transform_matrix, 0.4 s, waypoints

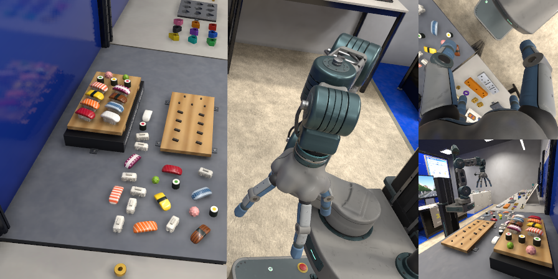R 337 122 1100, 0 0 -100, 0 100 0, 160, tips 0 -93 158, 93 0 158, 0 93 158, -93 0 158. Base. Camera 609 520 1660, -16 -73 -67, -99 10 13
matrix: -1.000 0.000 -0.001 0.337 0.000 1.000 -0.001 0.122 0.001 -0.001 -1.000 1.100; gripper: 0.160; thumb: 0.000 -0.093 0.158; index: 0.093 0.000 0.158; middle: 0.000 0.093 0.158; ring: -0.093 0.000 0.158
base: 0.000 0.000 0.000

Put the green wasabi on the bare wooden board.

matrix: -1.000 0.000 0.000 0.337 0.000 1.000 0.000 0.120 0.000 0.000 -1.000 1.100
base: -0.026 0.002 -0.173
